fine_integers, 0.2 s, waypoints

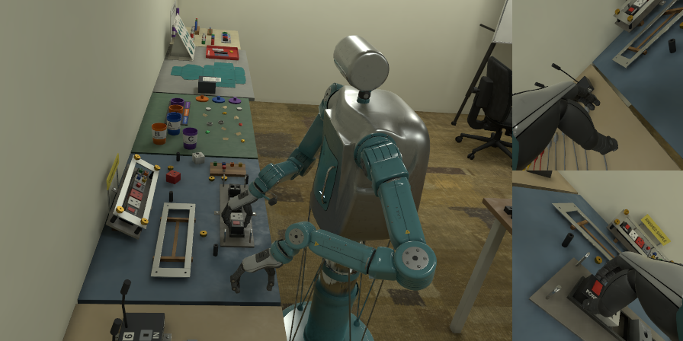R 404 -33 47, 0 0 -100, 100 1 0, 38, tips 15 20 124, 20 73 125, 4 73 125. L 381 359 122, 0 0 -100, -100 1 0, 73, tips 15 -3 124, 21 -91 126, 4 -91 125. Base. Camera 530 1299 1023, -11 -87 -49, -99 8 9
40420,-3266,4710,-22029,-22343,0,3807,1526,1980,12417,1977,7273,12509,393,7300,12517,38072,35879,12219,22090,-22328,28,7282,1537,-278,12414,2111,-9053,12573,418,-9066,12525,0,0,0

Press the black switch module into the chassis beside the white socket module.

40271,-3427,3623,-22025,-22335,142,2322,1958,6571,10423,1993,4214,11421,492,5599,11994,38121,35870,12198,22088,-22323,22,7284,1551,-252,12411,2107,-9074,12571,420,-9032,12530,8,1,4
